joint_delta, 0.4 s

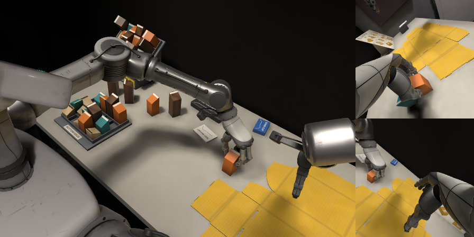R joints 41 95 -19 115 -96 74 -144, 523 -380 264, 0 0 -100, 100 0 0, 104, tips 9 -10 133, 25 112 135, 6 113 135, -11 113 131. L joints 93 20 -88 73 121 -44 -40, 642 -162 69, 1 -1 -100, 14 99 0, 35, tips 14 -22 134, 26 -74 136, 7 -74 136, -11 -44 71. Torso joints 648. Base. Camera -47 -396 830, 63 43 -65, 60 -80 5

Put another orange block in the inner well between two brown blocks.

Rm500500500 L507511497513506501503482t504465489i498515495m499516494r500500497 B500500500
